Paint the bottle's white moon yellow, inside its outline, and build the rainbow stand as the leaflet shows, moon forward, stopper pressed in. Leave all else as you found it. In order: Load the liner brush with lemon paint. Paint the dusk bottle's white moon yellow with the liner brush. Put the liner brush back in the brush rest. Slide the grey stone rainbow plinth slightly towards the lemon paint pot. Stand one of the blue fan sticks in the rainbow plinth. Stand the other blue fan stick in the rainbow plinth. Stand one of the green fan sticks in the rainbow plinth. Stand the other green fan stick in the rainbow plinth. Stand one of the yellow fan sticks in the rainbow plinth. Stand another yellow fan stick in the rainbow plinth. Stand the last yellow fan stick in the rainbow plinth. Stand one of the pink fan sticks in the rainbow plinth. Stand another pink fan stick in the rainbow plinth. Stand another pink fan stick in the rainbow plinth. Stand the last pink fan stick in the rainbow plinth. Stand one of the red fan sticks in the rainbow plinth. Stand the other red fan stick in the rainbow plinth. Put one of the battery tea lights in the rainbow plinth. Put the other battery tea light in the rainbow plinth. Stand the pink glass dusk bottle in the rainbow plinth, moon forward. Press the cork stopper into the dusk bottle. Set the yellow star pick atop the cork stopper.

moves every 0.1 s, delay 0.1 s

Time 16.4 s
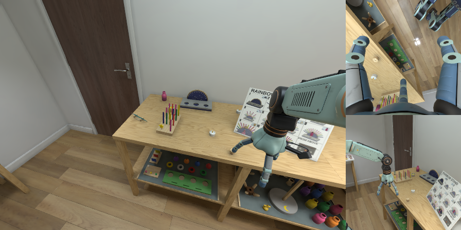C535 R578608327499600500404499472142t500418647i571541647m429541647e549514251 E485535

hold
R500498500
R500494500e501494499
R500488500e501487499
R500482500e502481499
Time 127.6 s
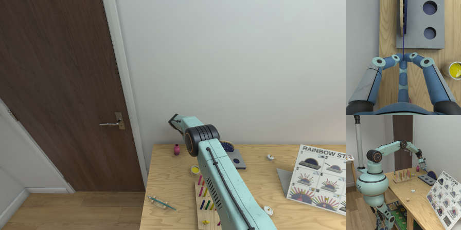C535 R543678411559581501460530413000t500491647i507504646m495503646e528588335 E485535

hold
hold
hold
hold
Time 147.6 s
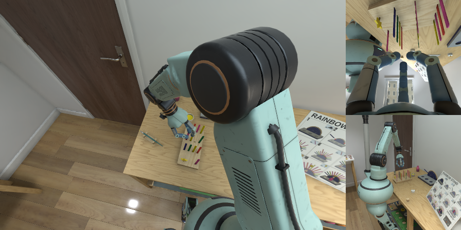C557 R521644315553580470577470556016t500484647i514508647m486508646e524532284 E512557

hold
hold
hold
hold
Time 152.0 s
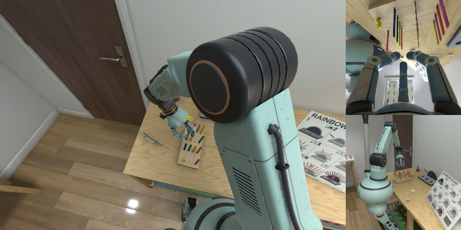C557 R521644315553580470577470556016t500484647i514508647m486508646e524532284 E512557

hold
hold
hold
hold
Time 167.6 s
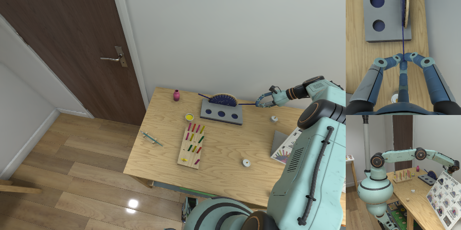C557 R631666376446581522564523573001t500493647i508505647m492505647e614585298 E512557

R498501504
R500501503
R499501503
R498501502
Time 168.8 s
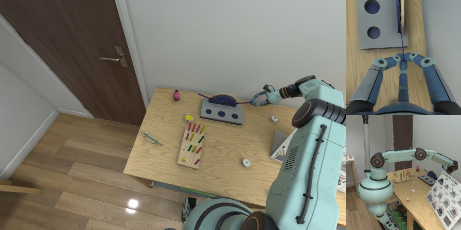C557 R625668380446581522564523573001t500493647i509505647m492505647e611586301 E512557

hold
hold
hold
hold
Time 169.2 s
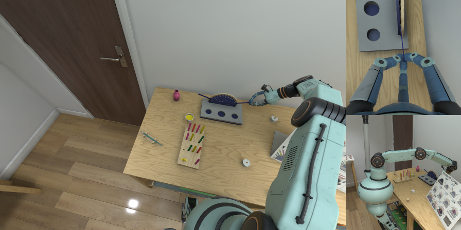C557 R624669380446581522564523573001t500493647i508505647m492505647e610586301 E512557

hold
Rt500504498i498497498
hold
Ri498497499
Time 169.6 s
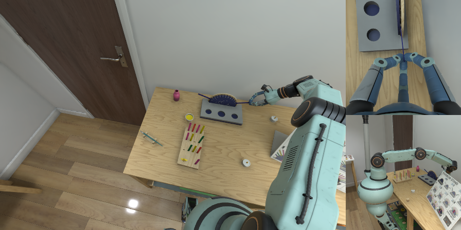C557 R624669380446581522564523573001t500493647i508505647m492505647e610586301 E512557

Rt500501499i499499499m501499499
Rt500499500i500499500m499500500
Rt500497500i502501500m498501500
Rt500495500i504502500m496502500
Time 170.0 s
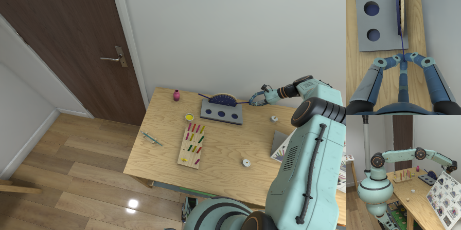C557 R624669380446581522564523573002t500493647i509505647m492505647e610586301 E512557

Rt500490500i507504500m494503500
Rt500493500i505502500
Ri502501500
Rm499501500
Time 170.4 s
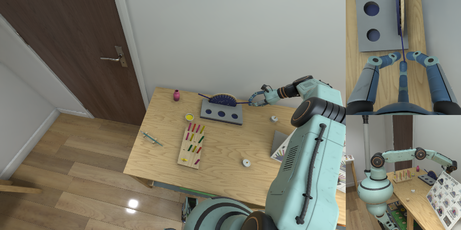C557 R624669380446581522564523573016t500484647i514508647m487507647e610586301 E512557

R504496498
R510490495
R506485492499500498500
R494483488497500496500
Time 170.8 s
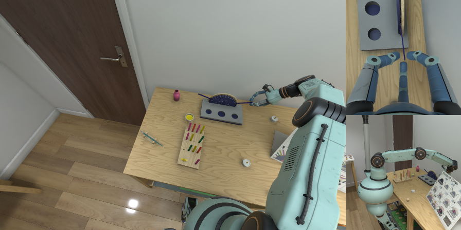C557 R625667380446581522564523573017t500483647i515508647m486508647e611585300 E512557

R477479483495501492500
R465476477493502489500
R457475473492502487500
R454477471491502486500
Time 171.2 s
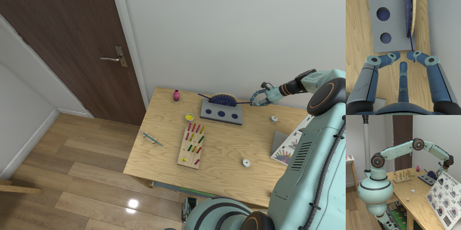C557 R618658372455587518568521570017t500483647i514508647m486508647e603561298 E512557

R452480470491502486500
R451483470491502485500
R449486469490503484500
R450489470490503484500
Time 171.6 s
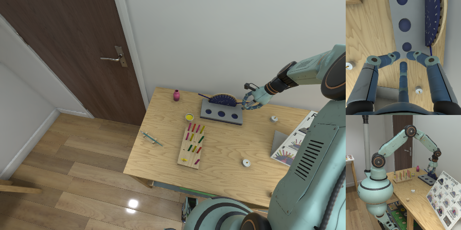C557 R598650358476597508574513566017t500483647i514508647m486508647e584536290 E512557

R449492470491503484500
R448495469491503484500
R448498470491503484500
R448501470491504483500
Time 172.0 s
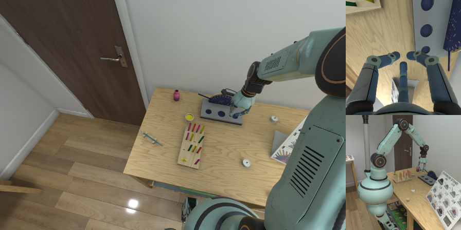C557 R577646344499600496579503561017t500483647i514508647m486508647e566525283 E512557

R448503470492504483500
R448504471492503484500
R448506471492503484500
R447508471493504483500
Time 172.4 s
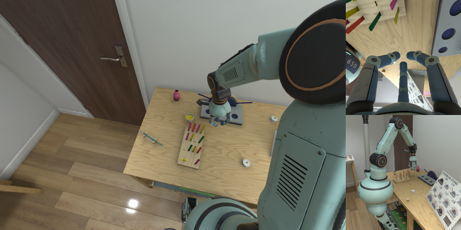C557 R556647331524596484581489558017t500483647i514508647m486508647e550523282 E512557

R450509473494503484500
R452509474494503485500
R461508479495503488500
R472506484496502492500
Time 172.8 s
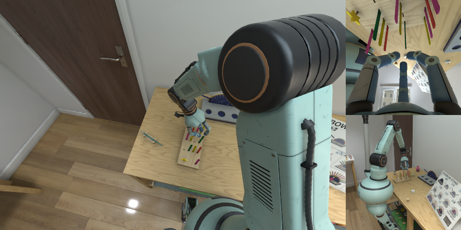C557 R537650320544587476579476557017t500483647i514508647m486508647e532529285 E512557

R485503491497501496500
hold
hold
hold
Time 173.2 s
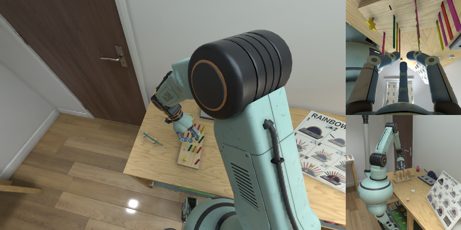C557 R527651313553580471577470556017t500483647i514508647m486508647e524534286 E512557

R500500500
hold
hold
hold
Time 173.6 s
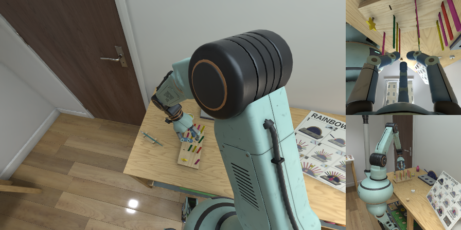C557 R527652313552580470577470556017t500483647i514508647m486508647e525534286 E512557

hold
hold
hold
R499503496500495501500
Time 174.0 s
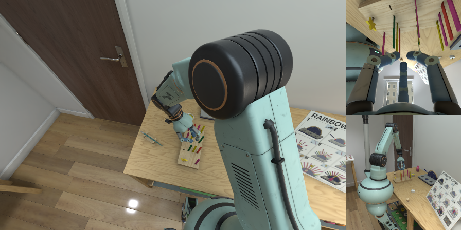C557 R527651313552580470577470556017t500483647i514508647m486508647e525533286 E512557

R498506491501489502500
R498507488501487502500
R498508487501487502500
R498510489501488502500
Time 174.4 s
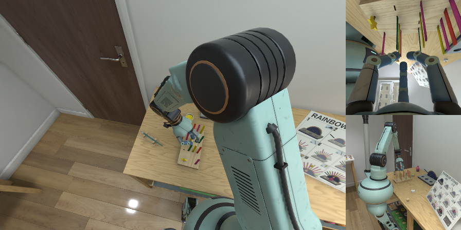C557 R526654311554581478570471565017t500483647i514508647m486508647e523532284 E512557

R498511492500491501500
R499512496500496500500
R499512499
R499507501
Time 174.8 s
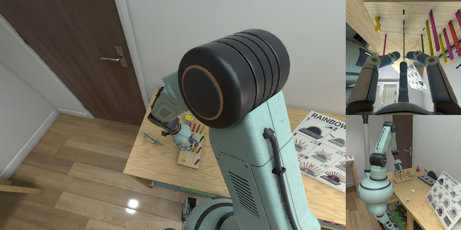C557 R526658307555582485562472574017t500483647i514508647m486508647e520532283 E512557

hold
R500503500m504497499
Rt500506500i495497500m503498499
hold
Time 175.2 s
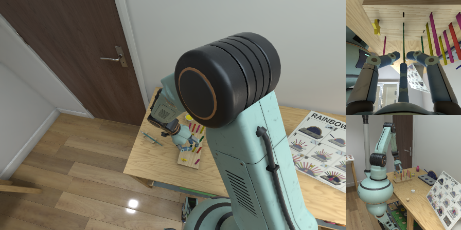C557 R526660307556582486561471574020t500483647i514508647m482511648e520533283 E512557

Rt500506500i495497500
Rt500506500i495497500
Rt500506500i495497500
Rt500505500i495497500
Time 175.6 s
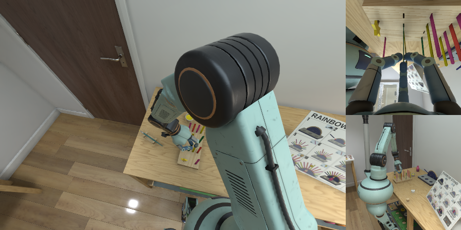C557 R526660307555582486562471573009t500491647i509505647m485509647e520533283 E512557

Rt500503498i496497497m504498498
hold
Rm503498499
Ri498497498
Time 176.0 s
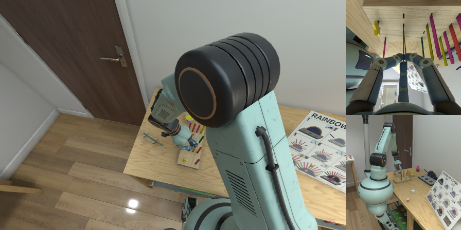C557 R526660307555582486562472573005t500493648i507505648m487508646e520533283 E512557

hold
hold
hold
R501491500
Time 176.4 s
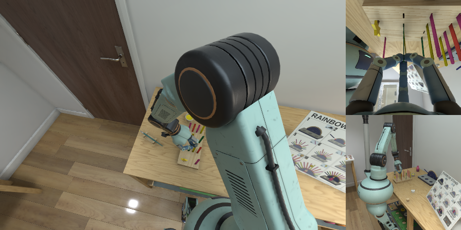C557 R526660307555582486562472573004t500493647i508505647m489507645e520533283 E512557

R502483500500499500500
R502481499
R502484499
R501490500
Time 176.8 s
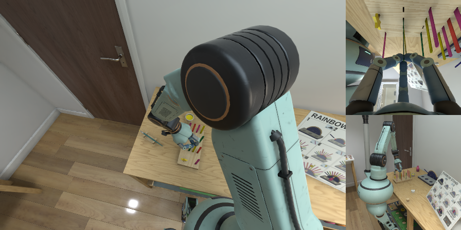C557 R526655307555582486561472574004t500493647i507505647m489506645e522530280 E512557

hold
hold
hold
hold
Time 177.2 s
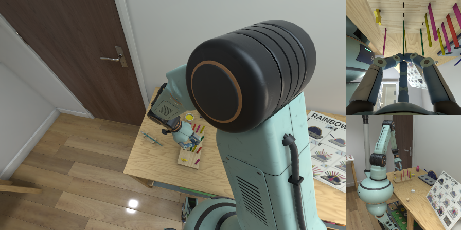C557 R527652307555582486561472574004t500493647i507505647m489506645e523528279 E512557

hold
hold
hold
hold
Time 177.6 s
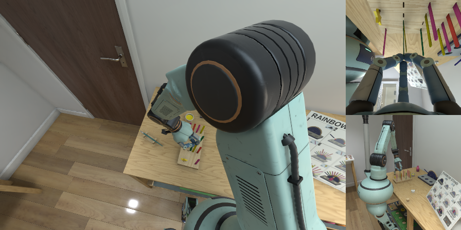C557 R527652307555582486561472574004t500493647i507505647m489506645e523528279 E512557

hold
hold
hold
hold
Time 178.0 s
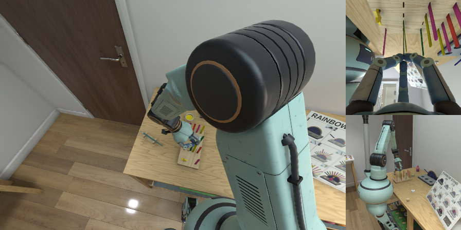C557 R527652307555582486561472574004t500493647i507505647m489506645e523528279 E512557

hold
R505489504500500501500
R511477508501500503500
R518465513502500505500
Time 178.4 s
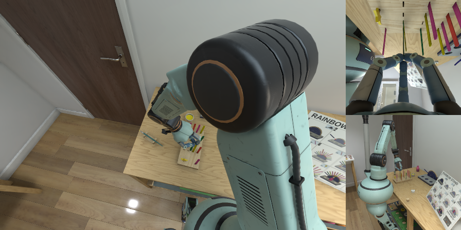C557 R527651308555582486561472574004t500493647i507505647m489506645e525527278 E512557

R524457517501500506500
R528453520501500507500
R531453522502500507500
R534457524502500508500
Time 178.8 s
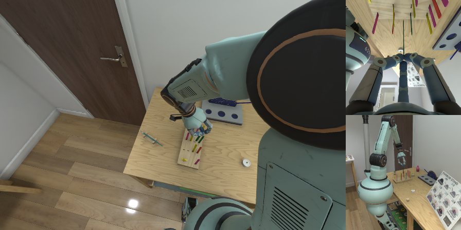C557 R535636314548587488563476574004t500493647i507505647m489506645e538517269 E512557

R538460527502500509500
R542466529502500510500
R546473531503499511500
R549485531503499512500
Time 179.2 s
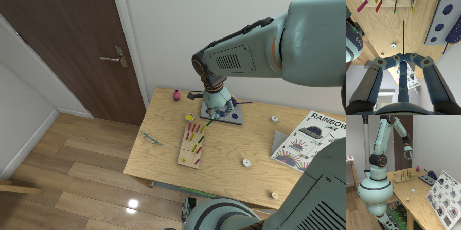C557 R552616327533594491567484573004t500493647i507505647m489506645e550511261 E512557

R550495531503500512500
R552506532504500512500
R551515531504499512500
R548523529503499512500
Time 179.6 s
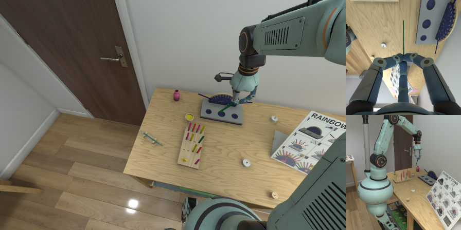C557 R570613339517598494569493572004t500493647i507505647m489506645e559513266 E512557

R546528528503499511500
R545532526504499511500
R544534525504500511500
R543535525503500511500
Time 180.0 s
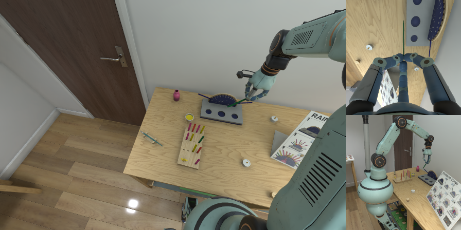C557 R593625353496600499568503573004t500493647i507505647m489506645e572523279 E512557

R542537525503500510500
R542538525503499510500
R541537525504499511500
R541535524504500511500
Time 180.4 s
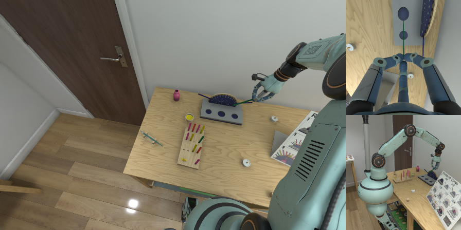C557 R609638363482598503567510573004t500493647i507505647m489506645e588540292 E512557

R538531523503500509500
R529524519502500507500
R518516512502500505500
R508508506
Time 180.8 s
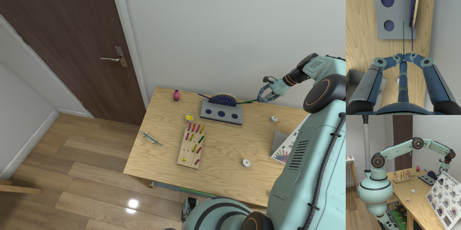C557 R627652374466594506564518574004t500493647i507505647m489506645e603566300 E512557

hold
hold
hold
hold
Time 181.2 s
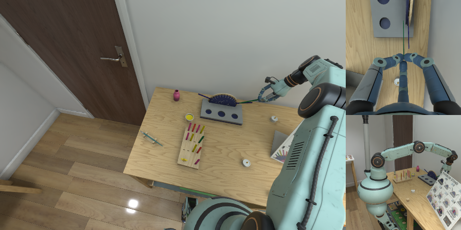C557 R629654376465593508564518575004t500493647i507505647m489506645e605571301 E512557

hold
hold
R500503504501501503500
R499505507502501505500
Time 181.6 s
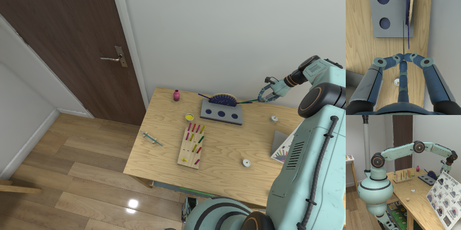C557 R629654376465593508564518575004t500493647i507505647m489506645e605571301 E512557

R497506507
R495504507
R495503505
R498502504
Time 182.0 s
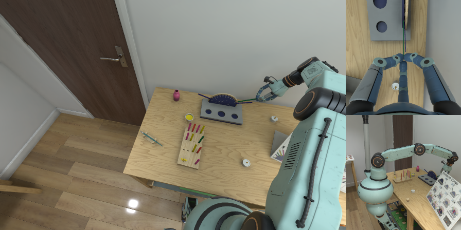C557 R628656378461591510564520574004t500493647i507505647m489506645e606577302 E512557

R500501503
R499501503
R498501502
R498502501
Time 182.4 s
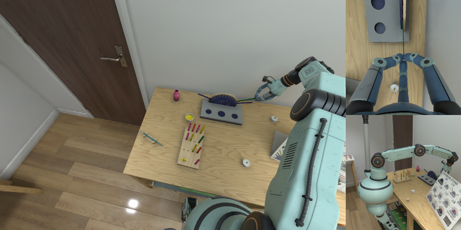C557 R627657380461591510564520574004t500493647i507505647m489506645e605579303 E512557

R497502501
R496502501
R494503500
R493504500
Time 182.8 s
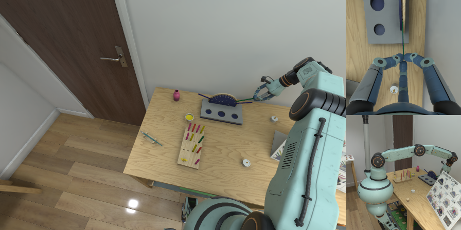C557 R625657381461591510564520574004t500493647i508505647m489506645e605579303 E512557

R491506500
R491506500
R494503501
hold
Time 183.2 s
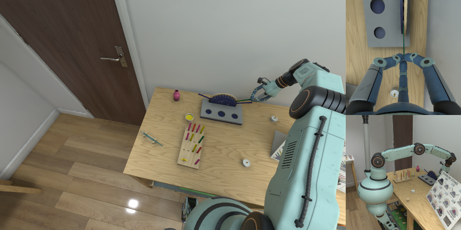C557 R622660380461591510564520574004t500493647i507505647m489506645e603576304 E512557

hold
hold
hold
hold
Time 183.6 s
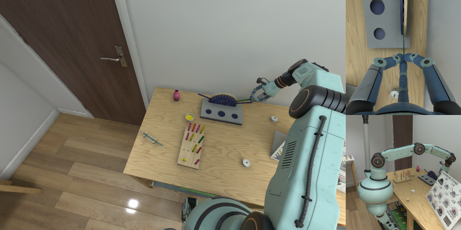C557 R621660381461591510564520574004t500493647i507505647m489506645e603576304 E512557

hold
Rt500501500i499497499
Ri500499500
Rt500499500i501501500m499501500
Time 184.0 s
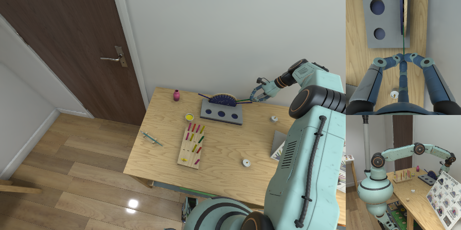C557 R621660381461591510564520574004t500493647i507505647m489506645e603576304 E512557

Rt500497500i503502500m497502500
Rt500493499i506503499m495503500
Rt500492500i506502500m497502501
Ri504501500m500500501
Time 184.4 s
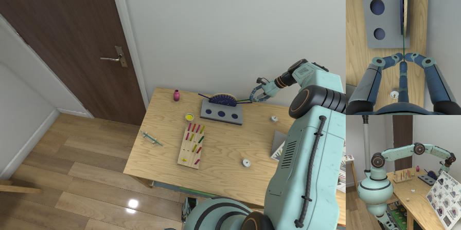C557 R621660381461591510564520574010t500489647i510507647m486508645e603576304 E512557

hold
R502498499
R506491498
R507485495500500499500
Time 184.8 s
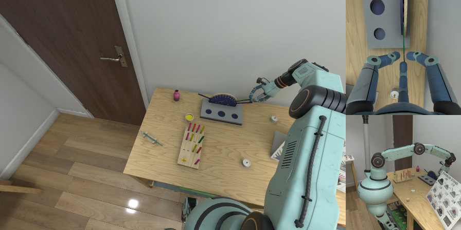C557 R622660380461591510564520574017t500483647i514508647m486508646e603576304 E512557

R498482489500500496500
R485481483499499493500
R470479476499498490500
R461479470499497487500
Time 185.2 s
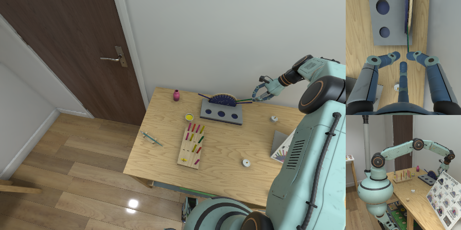C557 R620652376466593509565516575017t500483647i514508647m486508646e600563301 E512557

R455479466499497485500
R453483465499497484500
R452487465498497483500
R452490464497497483500
